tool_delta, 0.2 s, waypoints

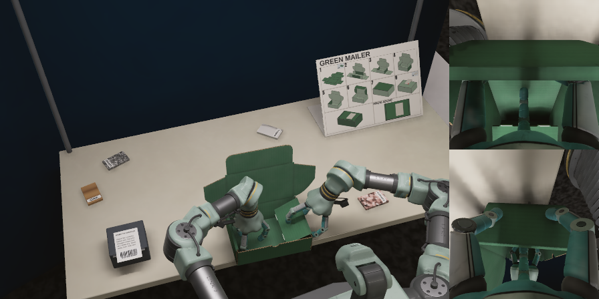R 192 1356 1021, -45 90 -2, -27 -15 -95, 83, tips 0 -49 147, 42 24 146, -45 25 146. L 17 1391 981, 1 100 0, -67 1 74, 57, tips 0 36 146, 31 -18 146, -31 -18 146. Base. Camera 1409, -3 70 71, 100 4 0

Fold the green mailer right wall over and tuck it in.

R501499502500501500497t500500500i500500500m505499500 L500500510499500500502t500501501i499498502m499498501 B500500500
